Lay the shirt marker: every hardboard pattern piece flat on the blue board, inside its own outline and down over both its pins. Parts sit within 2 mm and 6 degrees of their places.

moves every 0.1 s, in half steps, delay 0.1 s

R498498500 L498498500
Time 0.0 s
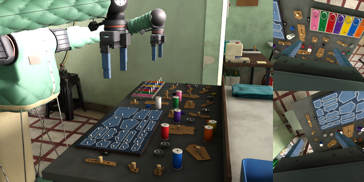C516 R480548458500600500534500594110e368513404 L524563624500600500534500594110e478526740

B497503495
B491509483
B486514472
B486513474
B492507485
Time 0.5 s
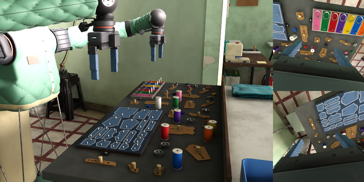C516 R470549456500600500540500592110e357513407 L523563619500600500540500592110e482526739

hold
hold
hold
L494494500
hold
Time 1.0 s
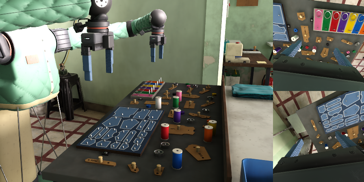C516 R468549455499600500541500591110e351513409 L524563617499600500541500591110e485526737

hold
hold
hold
hold
hold
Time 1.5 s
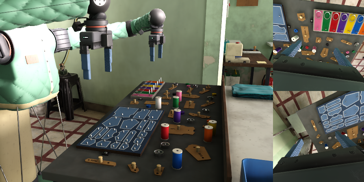C516 R467549455500600500541500591110e351513409 L523563618500600500541500591110e485526737

R501504502500500500460
R507516502500500500460
R528534501500502500460
R553550501500502500460
R581564503500502500461
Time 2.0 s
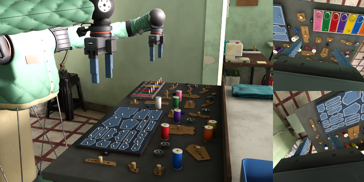C516 R472554456500600500542500591057e354514409 L522563618500600500541500591110e485526737

R602578504499504498500e600518522
R615586504499504498500e613518530
R624590505499504498500
R626592505499504498500
R626588505499504498500
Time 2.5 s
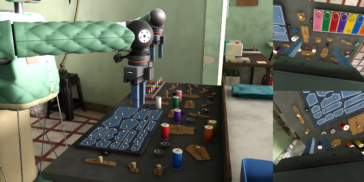C516 R501576457499600500544500590029e378519415 L523563618500600500541500591110e485526737

R625578503499504498500
R626568505499504498500e626536568
R623554503499504498500
R613542503499504498500
R589530502499504496500
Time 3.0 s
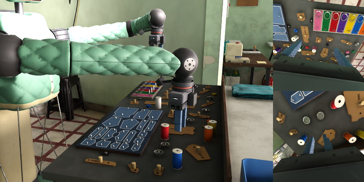C516 R534595458498600501548500588029e408528429 L523563618500600500541500591110e485526737

R566522501
R537512498
R518510496
hold
R499500498
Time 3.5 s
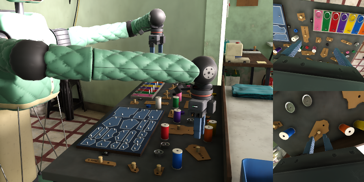C516 R547601458500600500549500587029e422533440 L523563618500600500541500591110e485526737

hold
hold
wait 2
R496494499
R493492498
hold
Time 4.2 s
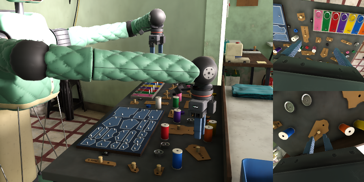C516 R547601458500600500549500587029e421532439 L523563618500600500541500591110e485526737

hold
hold
R498508501
R499520503
R497536503
R497542503
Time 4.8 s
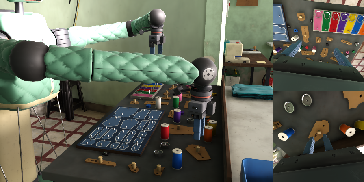C516 R547604458500600500549500587029e422535440 L523563618500600500541500591110e485526737

R498542501
R498536501
R498524501
R496510501500500500470
R496502499
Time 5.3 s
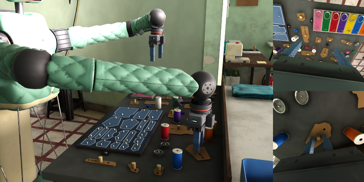C516 R547614459500600500549500587029e422539440 L523563618500600500541500591110e485526737

hold
R497498499
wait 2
R498496501
R498484501
R497468499
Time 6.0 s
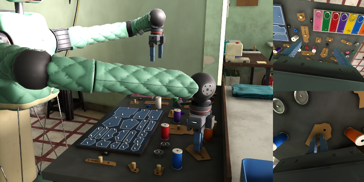C516 R547614459500600500549500587011e422539440 L523563618500600500541500591110e485526737

R496444499
R491428505500502500500
R478424518500506500500e501466502
R463430533500508500500
R442450553500512500500
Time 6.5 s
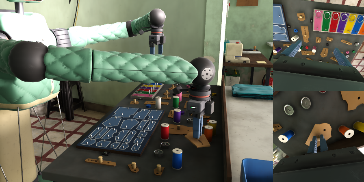C516 R544598461500600500551500586011e418529437 L523563618500600500541500591110e485526737

R425472571501516502500
R412488584503518501500
R404496593503520501500e470492478
R402498593502520499500e473492482
R399498597501522502500
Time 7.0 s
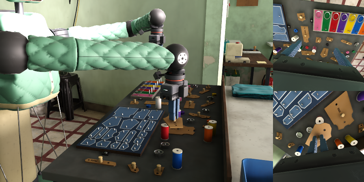C516 R526593479500600500562500578011e409525430 L523563618500600500541500591110e485526737

R401500594501522502500
R403502595503520501500
R406514590503520501500
R411528587501520502500e502508499
R427538571500516500500
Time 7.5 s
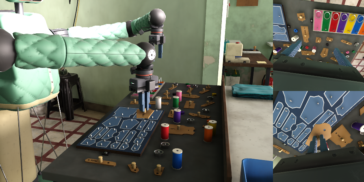C516 R501595504500600500576500565011e402524426 L523563618500600500541500591110e485526737

R444538554502512499500
R463534533
R480522517501504502500
R491510505
R496502501500500500500
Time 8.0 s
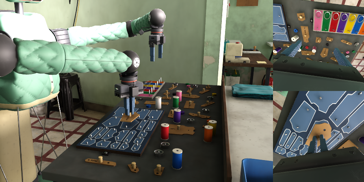C516 R488604517499600500582501557011e403527426 L523563618500600500541500591110e485526737

hold
hold
R498502501
R498510501
R498518501
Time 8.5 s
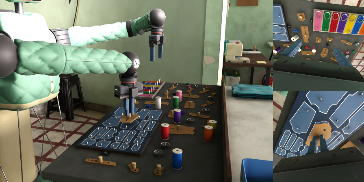C516 R488605517500600500582500557011e403528426 L523563618500600500541500591110e485526737

R498520501
R498518501
R496516499
R496510499
R497506499499500498510
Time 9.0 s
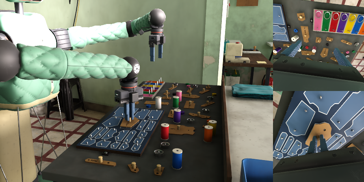C516 R488610517499600500582500557011e404531426 L523563618500600500541500591110e485526737

hold
hold
hold
hold
R497486499
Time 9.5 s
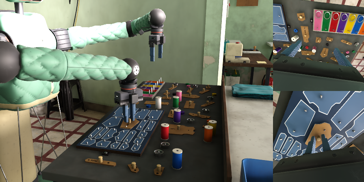C516 R488611517500600500582500557021e404531426 L523563618500600500541500591110e485526737

R500470500500500500509
R506452506e515476512
R518442515502498499500
R539446529500494500500
R561458543500490500500
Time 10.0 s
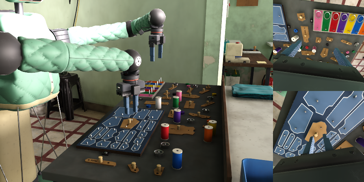C516 R493600520500600500581500559030e407525429 L523563618500600500541500591110e485526737

R585474558500488500500
R596490567500488500500
R602496572500486500500e599506589
R602498573499484498500
R599498570501486497500
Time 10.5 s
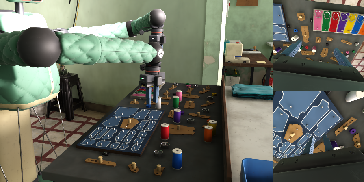C516 R516597536499600500574501567030e425525444 L523563618500600500541500591110e485526737

R592502568501488497500
R576506553499490498500
R555512539499492498500
R532514521499494498500
R514510510
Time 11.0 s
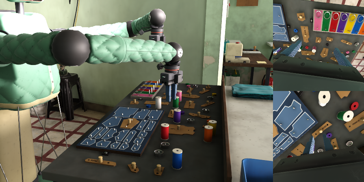C516 R537600551499600500567501574030e444528466 L523563618500600500541500591110e485526737

R503504501
hold
hold
hold
R498506501
R496518501
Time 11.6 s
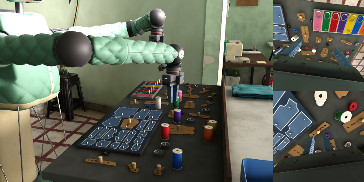C516 R537601551500600500567500575030e444529467 L523563618500600500541500591110e485526737

R496532499
R496542499502500499500
R496542501
R496534501
R498522501
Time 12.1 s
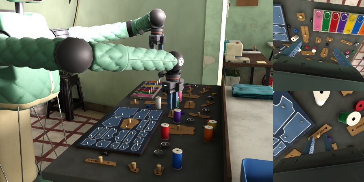C516 R537610552500600500567500575030e445534467 L523563618500600500541500591110e485526737

R497512499500500500470
R497502499
hold
hold
R498494501
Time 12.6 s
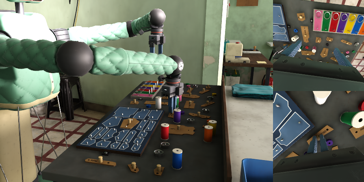C516 R537614552500600500567500574011e445536467 L523563618500600500541500591110e485526737

R498484501
R496468499e505486509
R495448497
R492430494
R481426481
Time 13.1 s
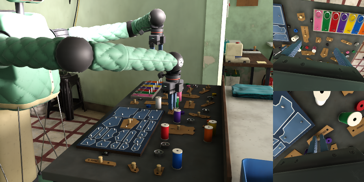C516 R537606552500600500567500575011e444530466 L523563618500600500541500591110e485526737

R467428465
R447448442
R431470426
R420488411500502500500
R412500405e424504418
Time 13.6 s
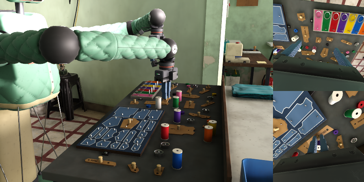C516 R525593538501600500567499574011e430524449 L523563618500600500541500591110e485526737

R412516407501502502500e424510424
R415528410e424516430
R432538428
R449538447
R471530470
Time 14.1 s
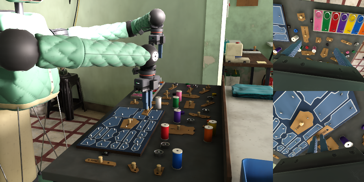C516 R506599518500600501568499574011e413526433 L523563618500600500541500591110e485526737

R484522482498502501500
hold
hold
hold
R497504499
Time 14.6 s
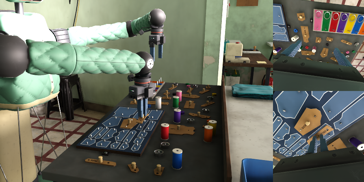C516 R502604513500600500568500573011e409528430 L523563618500600500541500591110e485526737

R497512497
R497518499
R497520499
R497518499
R497514499
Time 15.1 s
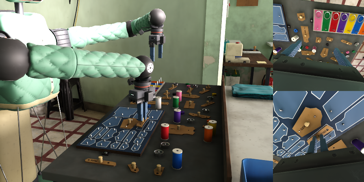C516 R502609513500600500568501573011e409531430 L523563618500600500541500591110e485526737

R498508501
R498506501502500499510
hold
hold
R497498499
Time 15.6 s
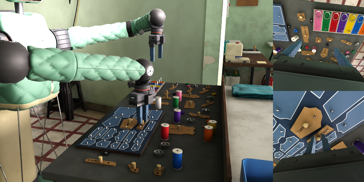C516 R502611513500600501568500573021e409532430 L523563618500600500541500591110e485526737

R497496499
R497484499
R502468499499500498509
R517450494
R535442491e526476521
R565446485
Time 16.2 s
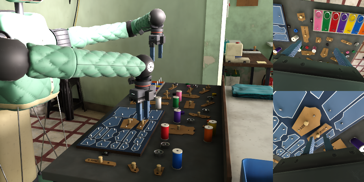C516 R504604512501600500568499573030e410528431 L523563618500600500541500591110e485526737

R590460481500502500500
R606480475
R609492474
R594506477
R572514482e554516549
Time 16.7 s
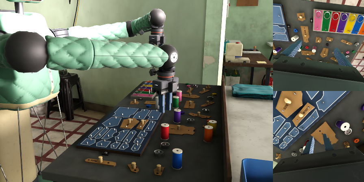C516 R527597508500600500569500572030e421527439 L523563618500600500541500591110e485526737

R541514491
R519510494499502498500
hold
hold
R497498499
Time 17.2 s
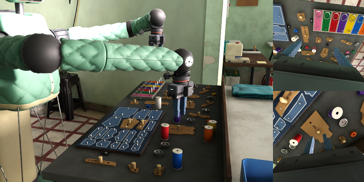C516 R538601505500600500570500572030e427529445 L523563618500600500541500591110e485526737

hold
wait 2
R496506501
R494518502
R494534502
R496542501
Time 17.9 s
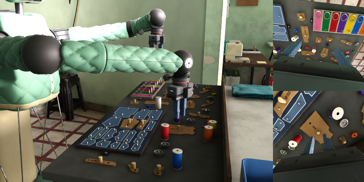C516 R538603505500600500570500572030e427530445 L523563618500600500541500591110e485526737

R498542501
R497536499
R497522499
R497510499500500500470
hold
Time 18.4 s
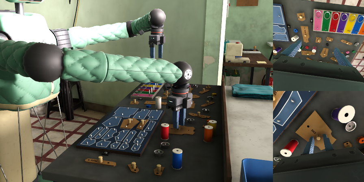C516 R538613506500600500570500572030e428535445 L523563618500600500541500591110e485526737

hold
hold
R497498499
hold
R496496501
R496484501
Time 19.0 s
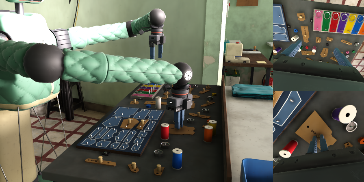C516 R538614506500600500570500572011e428536446 L523563618500600500541500591110e485526737

R497468499
R497446499
R494430502500502500500
R484424509500510500500
R473430520500520500500
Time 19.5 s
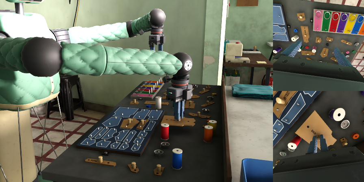C516 R537600506500600500572500570011e426529445 L523563618500600500541500591110e485526737

R453448537500536500500e495474497
R434468554500552500500e492478494
R418486565500566500500e492484494
R408496573503574501500e492490494
R400498580503580501500
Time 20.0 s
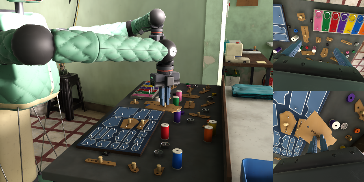C516 R520593521500600500596500528011e422522441 L523563618500600500541500591110e485526737

R401496581500580500500
R401498581500580500500
R401504581501580502500
R405514576503578501500e513496513
R410528572503572501500
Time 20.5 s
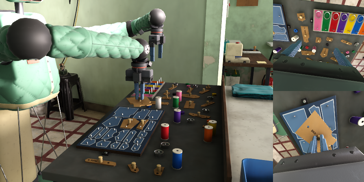C516 R495595542500600500590500457011e421518441 L523563618500600500541500591110e485526737

R427536558500560500500
R447538543500544500500
R466530526501528502500
R482520510501512502500
R492508503500504500500
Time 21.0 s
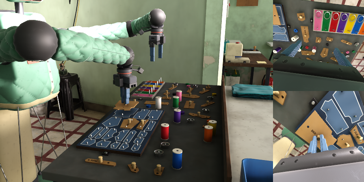C516 R482604552499600500570500429011e424521443 L523563618500600500541500591110e485526737

hold
hold
hold
R498504501
R500512500502502499500
R499518498
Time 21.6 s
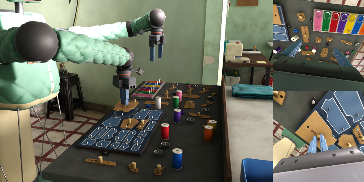C516 R482605552500600500570500428011e424522444 L523563618500600500541500591110e485526737

R499518498
R497518499
R497514499
R497510499
R498506501500500500510
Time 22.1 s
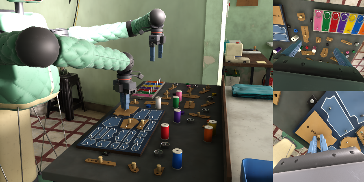C516 R482610552500600501569500428011e425525443 L523563618500600500541500591110e485526737

R498504501
R497500499
hold
R497494499
R497484499
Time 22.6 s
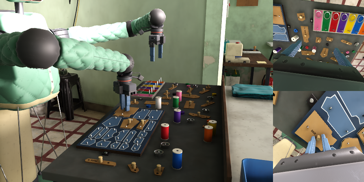C516 R482611552500600500569501428021e425526444 L523563618500600500541500591110e485526737

R497470497499500498509e501486504
R499454484e489476493
R501442464e475474481
R503444434500502500500e457480466
R506456410e446490457
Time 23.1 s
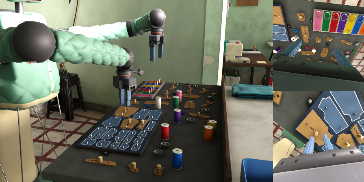C516 R483603549501600500569500428030e421520441 L523563618500600500541500591110e485526737

R510476389500504500500e434504446
R511490374e427508444
R509498368500504500500e429512450
R510498370e430514454
R510498370500504500500e437514462
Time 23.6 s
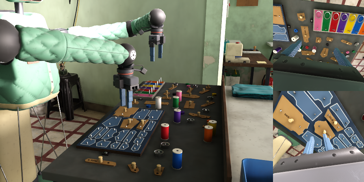C516 R485597520500600500567500426030e402519427 L523563618500600500541500591110e485526737

R511498368
R510498366498504501500
R509500368498504501500
R511498368e453512478
R510498370499502498500e461508484
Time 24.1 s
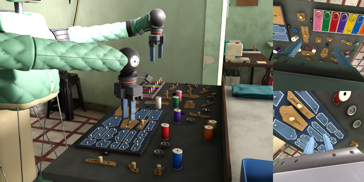C516 R489597485500600500564500424030e384522417 L523563618500600500541500591110e485526737

R510496370499504498500e466510486
R510496370500504500500e473510490
R510498372500504500500
R510500383
R508508403497502499500
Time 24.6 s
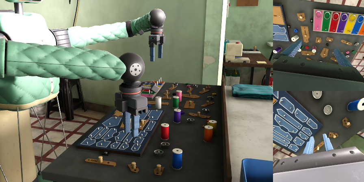C516 R492597447500600501562501422030e371524412 L523563618500600500541500591110e485526737

R505514431497502499500
R502514461
R502510480
R500504494
hold
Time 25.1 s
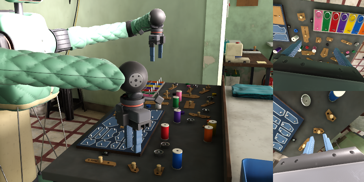C516 R494601434500600500561500421030e370527411 L523563618500600500541500591110e485526737

hold
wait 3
R499498503
hold
hold
hold
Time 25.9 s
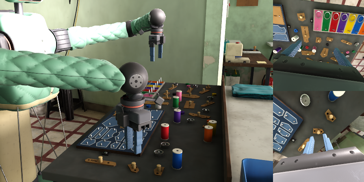C516 R494601434500600500561500421030e370527411 L523563618500600500541500591110e485526737

R498506501
R499518503
R498532501e518512504
R498542501
R498542501
R498536501
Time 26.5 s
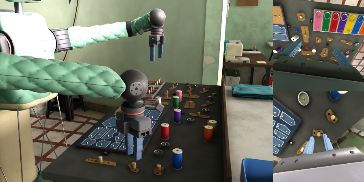C516 R494607434500600500561500421030e371528411 L523563618500600500541500591110e485526737

R498522501
R498512501500500500470
R498502501
hold
hold
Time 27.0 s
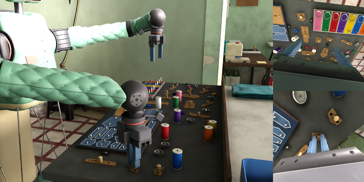C516 R494614434500600500561500421011e371531411 L523563618500600500541500591110e485526737

R498494501
R498484501
R498468501
R498448501
R497430505500504500500
